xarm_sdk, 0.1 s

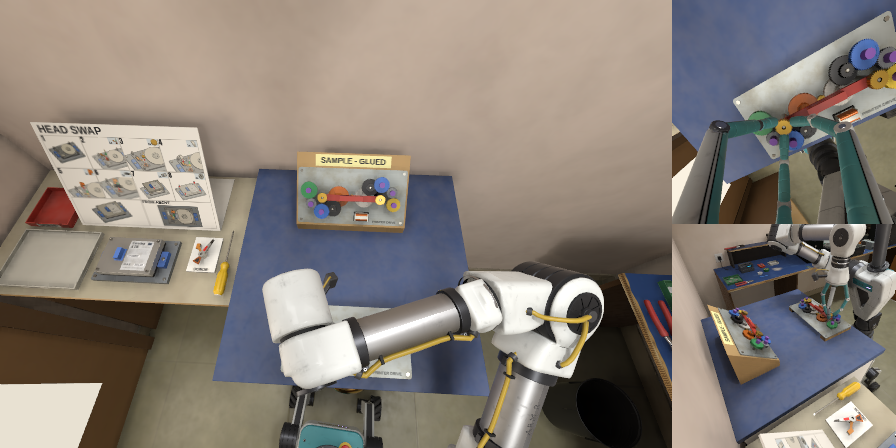R 378 68 71, 0 0 -100, -81 -59 0, 20, tips 0 -17 199, 15 8 199, -13 8 199. Base. Camera 300 5 739, 47 6 -88, 13 -99 0
arm.set_servo_cartesian([377.9, 68.3, 70.5, 179.9, 0.2, -53.7])
arm.set_gripper_position(97)
arm.move_thumb(0.0, -16.8, 198.6)
arm.move_index(14.6, 7.8, 198.8)
arm.move_middle(-13.4, 8.3, 198.6)
base.move(0.0, 0.0, 0.0)

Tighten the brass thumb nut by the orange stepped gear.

arm.set_servo_cartesian([377.7, 68.0, 71.3, 179.8, 0.3, -87.5])
arm.set_gripper_position(24)
arm.move_thumb(0.0, -6.5, 195.6)
arm.move_index(0.9, 1.4, 193.8)
arm.move_middle(-1.4, 1.3, 193.9)
base.move(0.0, -0.1, 0.0)
